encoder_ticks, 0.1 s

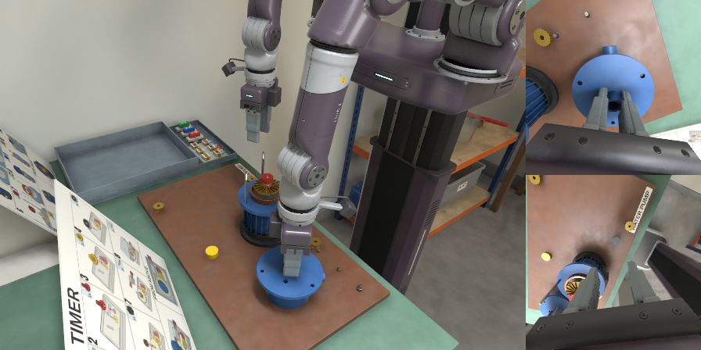R joints -17 21 43 108 -1 8 -103, 338 -105 216, 0 0 -100, -86 -51 0, 45. L joints -1 64 15 91 0 9 -36, 449 179 95, 1 0 -100, 61 79 1, 21. Torso joints 933. Base. Camera 784 547 639, -48 -67 -57, -83 56 3
1856,2290,2535,3273,2041,2142,877,45,2031,2780,2220,3083,2047,2150,1636,21,933,0,0,2048

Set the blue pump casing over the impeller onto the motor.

1929,2352,2584,3265,2043,2039,824,44,2030,2766,2220,3094,2040,2152,1645,0,933,0,0,2048
